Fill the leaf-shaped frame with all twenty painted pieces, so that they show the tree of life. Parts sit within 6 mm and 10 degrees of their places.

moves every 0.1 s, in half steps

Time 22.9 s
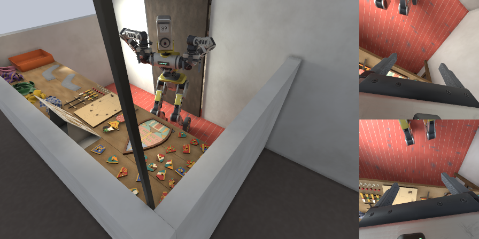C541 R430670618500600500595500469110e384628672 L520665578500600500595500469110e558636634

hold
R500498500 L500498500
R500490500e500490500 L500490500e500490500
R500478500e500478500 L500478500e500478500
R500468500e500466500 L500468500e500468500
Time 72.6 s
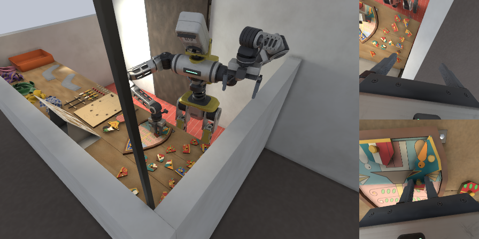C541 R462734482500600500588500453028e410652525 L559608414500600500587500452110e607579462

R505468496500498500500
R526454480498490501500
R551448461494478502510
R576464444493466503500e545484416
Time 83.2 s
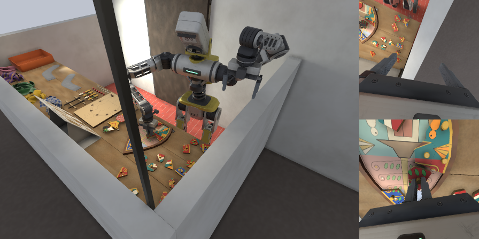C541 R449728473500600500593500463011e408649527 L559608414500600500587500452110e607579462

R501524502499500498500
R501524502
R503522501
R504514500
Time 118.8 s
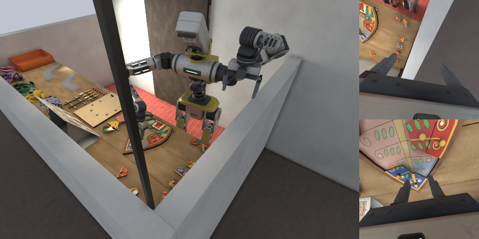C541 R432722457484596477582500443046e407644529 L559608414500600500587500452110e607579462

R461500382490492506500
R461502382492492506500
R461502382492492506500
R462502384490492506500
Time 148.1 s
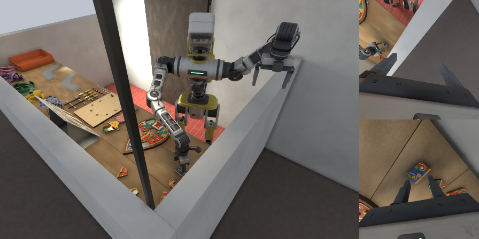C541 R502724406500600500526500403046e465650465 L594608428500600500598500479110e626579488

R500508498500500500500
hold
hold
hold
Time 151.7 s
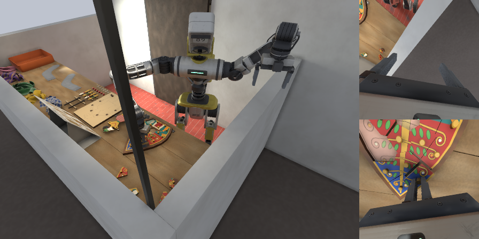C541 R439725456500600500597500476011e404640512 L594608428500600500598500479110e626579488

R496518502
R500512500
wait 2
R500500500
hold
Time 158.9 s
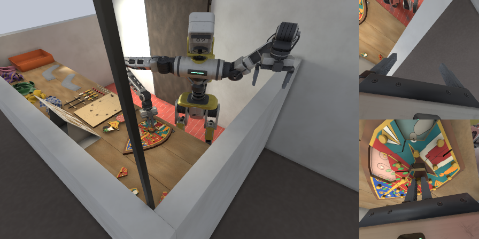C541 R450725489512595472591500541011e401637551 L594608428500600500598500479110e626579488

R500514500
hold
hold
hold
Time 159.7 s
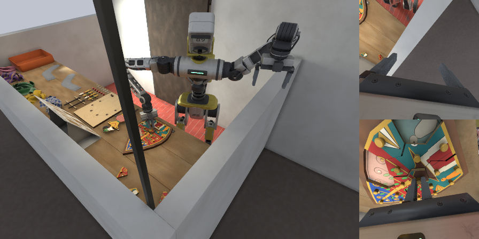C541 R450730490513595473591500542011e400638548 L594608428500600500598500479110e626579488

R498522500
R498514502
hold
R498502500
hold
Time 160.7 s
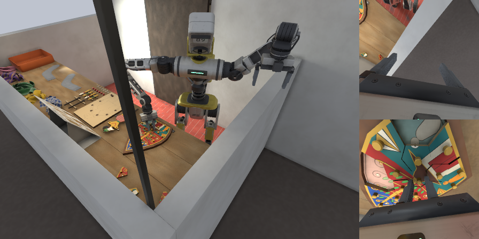C541 R450733490513595473591500542028e400639546 L594608428500600500598500479110e626579488

R500492500
R500478500
R492462483498504500500
R481450454500514500500
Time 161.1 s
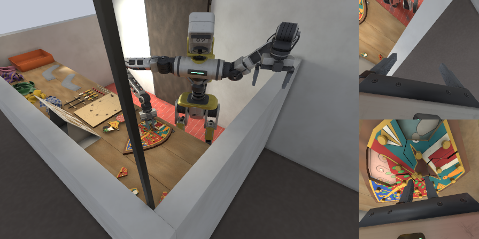C541 R448727488512595472592500540028e401638549 L594608428500600500598500479110e626579488

R468458423500522500510
R460478399500528500500
R455494388500534500500
R452498384500534500500
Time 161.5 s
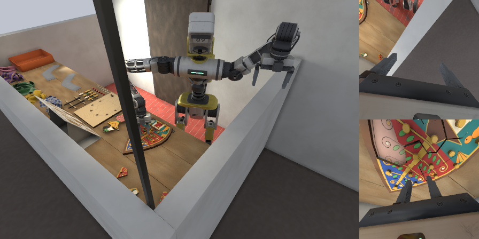C541 R440723466506595471598500519038e400638538 L594608428500600500598500479110e626579488

R452500384500534500500
R452500386500534500500
R452500386500534502500
R452498386500534502500
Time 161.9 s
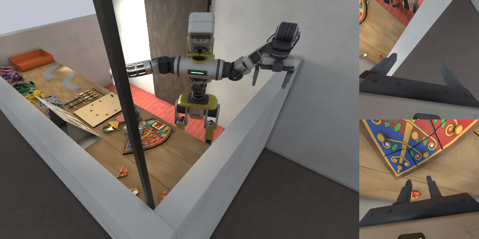C541 R430723442498596471600500494038e402640520 L594608428500600500598500479110e626579488

R452500386498534500500
R451500388498534500500
R451504388500534500500
R453512390500534502500
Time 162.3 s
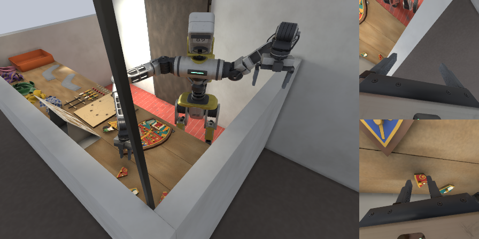C541 R420723417492596472595499469038e409643501 L594608428500600500598500479110e626579488

R461528409500528502500
R472546437498520502500
R481552466498510502500
R491542487
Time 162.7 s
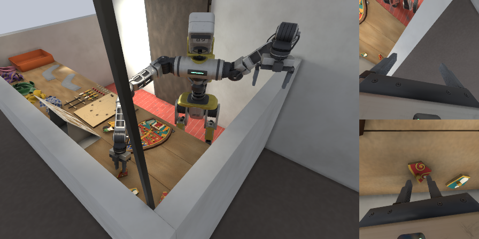C541 R415732405488596473590500457038e421650487 L594608428500600500598500479110e626579488

R496528498
R498518500
R500510500500500500500
hold
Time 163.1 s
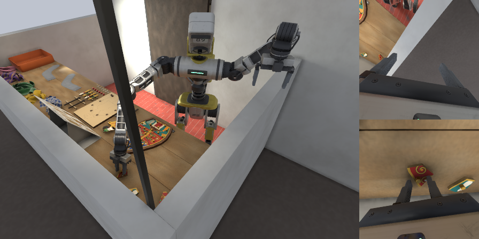C541 R415735405488596473590500457038e423653486 L594608428500600500598500479110e626579488

hold
hold
R498500500500500500462
hold
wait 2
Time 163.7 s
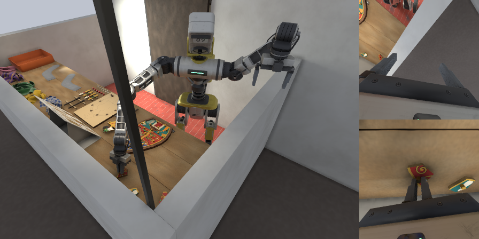C541 R414735405488596473590500457011e423653486 L594608428500600500598500479110e626579488

R500492502
R500478502
R502456516
R505440546e446448546
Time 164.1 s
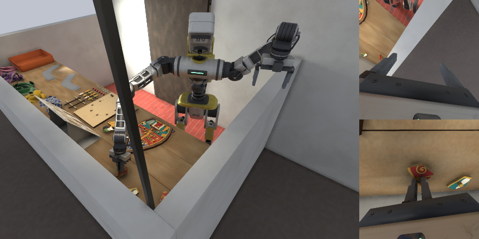C541 R415730407488596473590500457011e420650488 L594608428500600500598500479110e626579488

R504442580500502500500
R507464608
R510484622502502500500
R510496626502502500500
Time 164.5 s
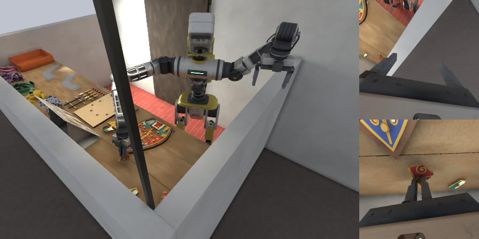C541 R416722427487595473590500456011e407641506 L594608428500600500598500479110e625579488

R511500626
R509502628500502498500
R509502628500504498500
R511500628
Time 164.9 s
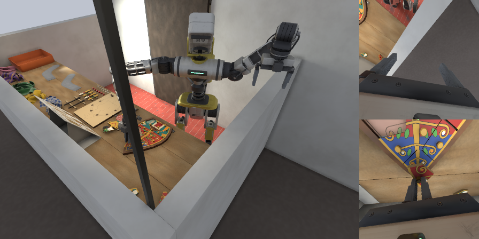C541 R418722454487595473589499454011e400639529 L594608428500600500598500479110e625579488

R511500626502502500500
R509502626
R508504618502502500500
R508506602500502500500
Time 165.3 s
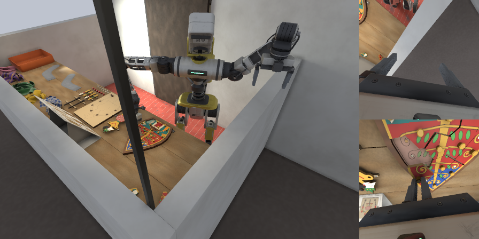C541 R420722480487596474588499453011e401636553 L594608428500600500598500479110e625579488

R507510574e517488567
R504518542e509498531
R502520518e501502506
R498518504e497502490
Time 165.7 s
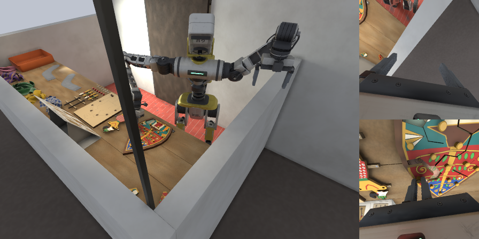C541 R421725491486595473588499453011e404635562 L594608428500600500598500479110e625580488

R498512500e497502490
R500506500e499502494
Re500500498
hold
hold
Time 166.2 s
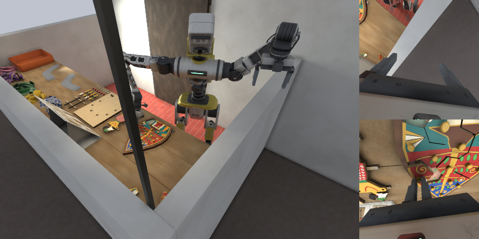C541 R421727491486595474588499453011e403635561 L594608428500600500598500479110e625580488

R500508498
R498516498
R498522498
R500524500
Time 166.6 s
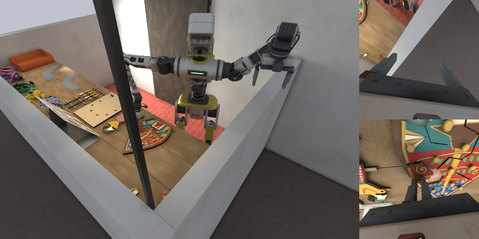C541 R421729491486595474588500453011e403635559 L594608428500600500598500479110e625580488

R501520506
R499514508
R499508506
hold
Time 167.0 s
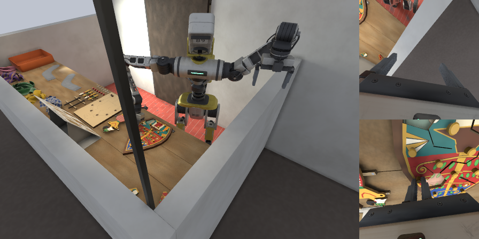C541 R421733492486595473588499453011e402636557 L594608428500600500598500479110e625580488

R500502502502502500500
hold
hold
R500502502500500500517
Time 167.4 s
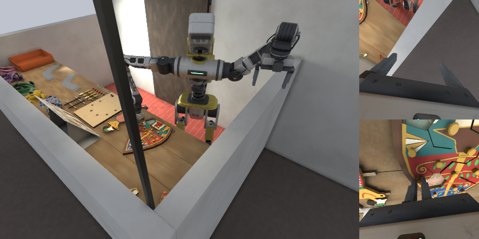C541 R421733492486596474588499452011e402636557 L594608428500600500598500479110e625580488

hold
R500500500
hold
R500496498
R500484500
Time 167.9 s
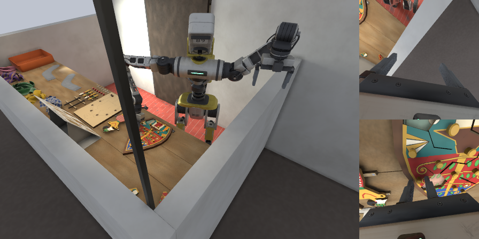C541 R421733492486596474588499452028e402636557 L594608428500600500598500479110e625580488

R500466500
R506434495504500500500e510492537
R515410488508500497500e511496533
R536410476515500490500
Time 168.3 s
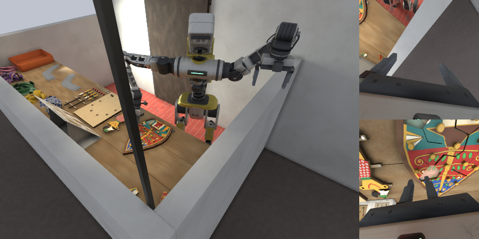C541 R422720491487596476588500452028e404635564 L594608428500600500598500479110e625580488

R555426464525500485518
R562458460529500485500
R559486462527500487500
R541500472519500490500
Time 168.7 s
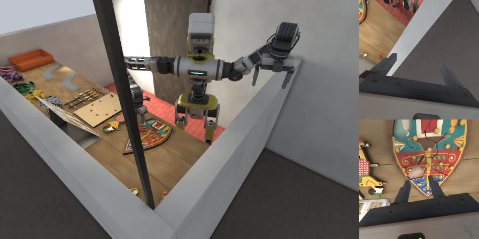C541 R434710483497600494588500452046e400636547 L594608428500600500598500479110e625580488

R526500481511500493500
R511500493
R504500498502500498500
hold
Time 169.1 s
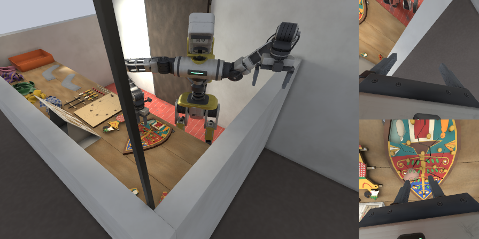C541 R437710481500600500588500452046e400637540 L594608428500600500598500479110e625579488

hold
E498500
E481501
E453503
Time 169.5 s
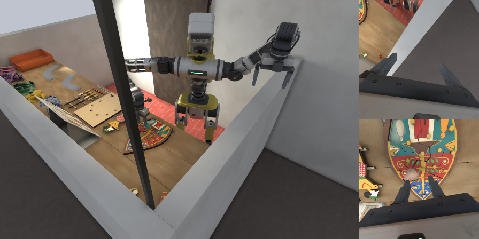C541 R437710481500600500588500452046e400637540 L594608428500600500598500479110e625579488

E425505
E414506
E426505
hold
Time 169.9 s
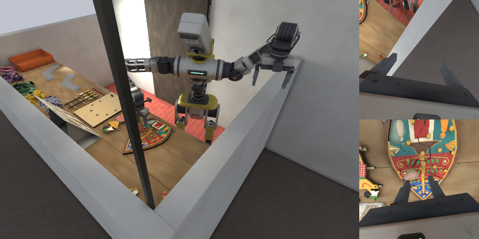C541 R437710481500600500588500452046e400637540 L594608428500600500598500479110e625579488

hold
hold
hold
hold
hold
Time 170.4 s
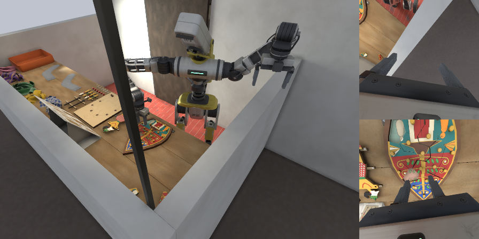C541 R437710481500600500588500452046e400637540 L594608428500600500598500479110e625579488

hold
B500500503
B500500514
B500500532
R502500499 L503500501 B500500549
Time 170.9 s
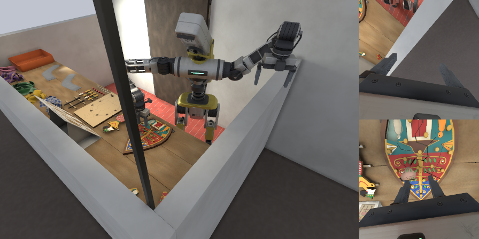C541 R440710477500600500590500456046e400637535 L599608431500600500599500484110e628579492

B500500560
R502500499 L503500501 B500500563
B500500560
B500500551
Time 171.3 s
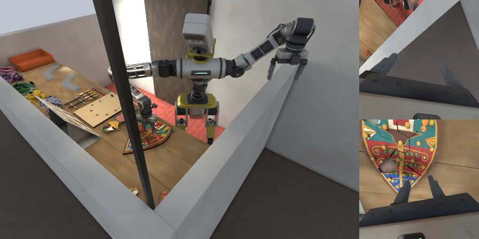C541 R452710462500600500596500473046e402637511 L617608445500600500600500502110e634580510

B500500537
B500500518
R498500500 L498500498
hold
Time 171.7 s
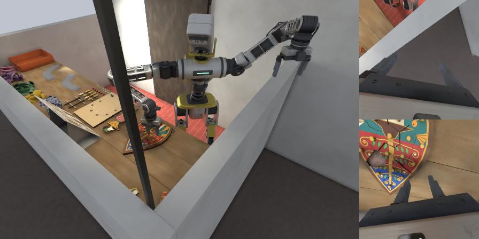C541 R458710456500600500598500479046e405637502 L624608451500600500600500508110e636580517

L498500498
hold
hold
R502500491502508500500
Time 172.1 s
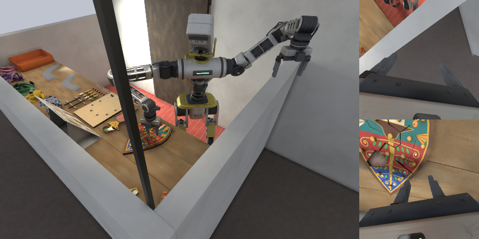C541 R458710456500600500598500479046e404637502 L623608451500600500600500508110e636579517

R506500480502518500500
R510500461504534499500
R515500446507548496500
R518500434509558496500
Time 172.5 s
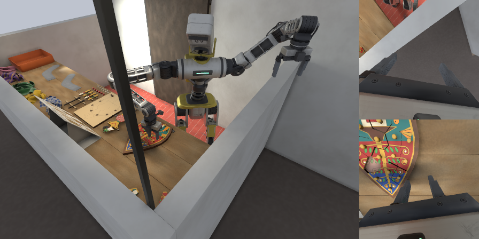C541 R460710447503600504588500452046e407638495 L623608451500600500600500508110e636579517

R519500430507562494500
R521500430507564494500
R521500430507564492500
R521500428505562493500
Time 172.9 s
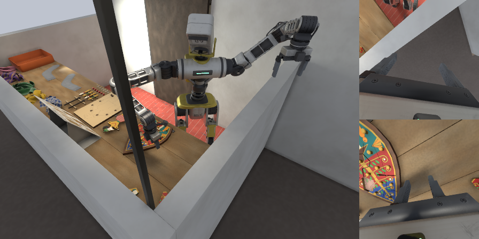C541 R465710432510599507557500418046e412639483 L623608451500600500600500508110e636579517

R521500428503562493500e527498457
R522500425502562491500
R520498426502564489500
R520500426502564489500
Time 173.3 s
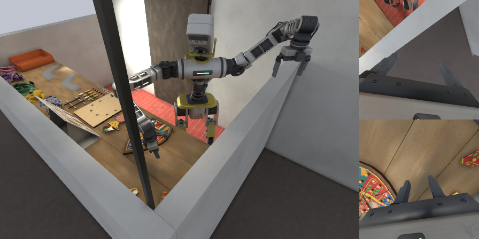C541 R469710416519598503513500401046e419640474 L623608451500600500600500508110e636580517

R520502426500562492500
R520504424498562492500
R520508424496564491500
R518514422496564491500
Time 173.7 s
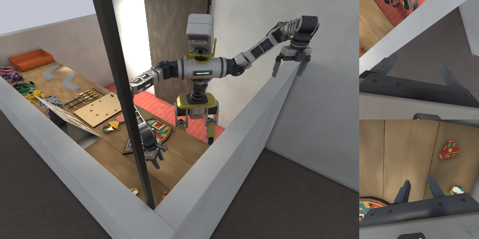C541 R473711400524597492467500406046e425642467 L623608451500600500600500508110e636580517

R518516422496562491500
R518520422494562491500
R518524422492564493500
R516528423492564493500
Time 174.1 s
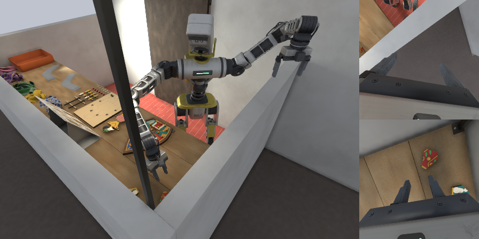C541 R477715383522595477428500431046e434646461 L623608451500600500600500508110e636580517

R514532425493562495500
R513532430491558496500
R511526438491552498500
R507520456494538499500
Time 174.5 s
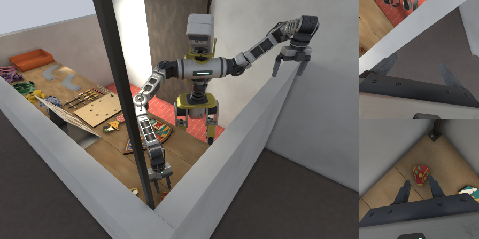C541 R480721370514593465407500464046e447650454 L623608451500600500600500508110e636580517

R504512472496522499500
R501510485496510501500
R499510494498504500500
R500508500
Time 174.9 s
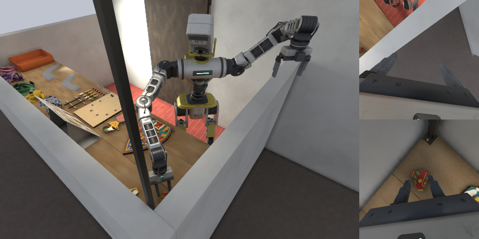C541 R480724367511592463404500472046e452652453 L623608451500600500600500508110e636580517

hold
hold
hold
R500518502
R501536504500500500486
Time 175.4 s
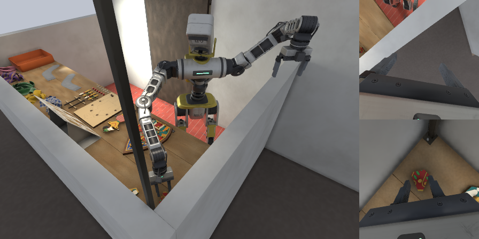C541 R480725367511592462404500471046e452652453 L623608451500600500600500508110e636580517

R503546503
R502542500
R500534500
R500520500
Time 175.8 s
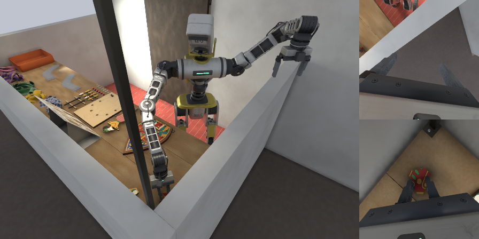C541 R481734367511592463404500471032e456657453 L623608451500600500600500508110e636580517

R500508500
R500502500
hold
hold
R500500500500500500468
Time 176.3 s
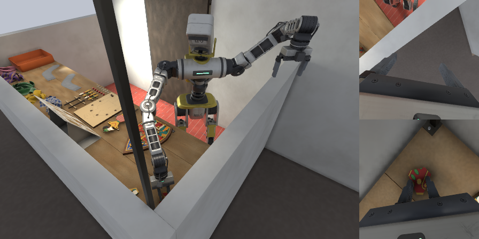C541 R480735367511592463404500471032e457658453 L623608451500600500600500508110e636580517

hold
hold
hold
R500492500
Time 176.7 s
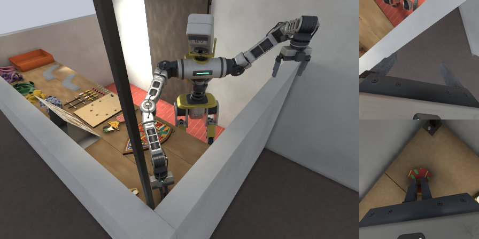C541 R481735368511592463404500471011e457658453 L623608451500600500600500508110e636580517

R500476500
R493456514500494500500
R480440539500486500500e415452521
R466444567500478500500e392450538
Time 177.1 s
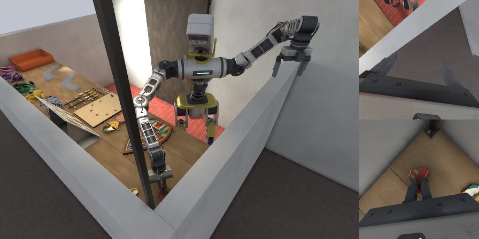C541 R478725373513592463406499465011e447652455 L623608451500600500600500508110e636580517

R455464592502468500500
R450484607502462500500
R447494614502460500500
R446500616502460500500
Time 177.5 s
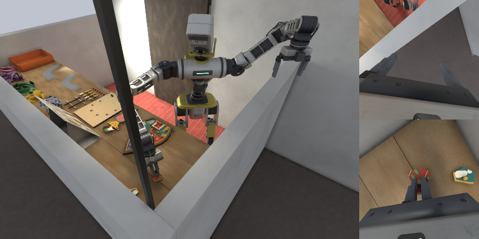C541 R467721395522592468419499442011e424646469 L623608451500600500600500508110e636580517

R446502616502460500500
R445502615502460500500
R445500615500460500500
R444502615500460500500
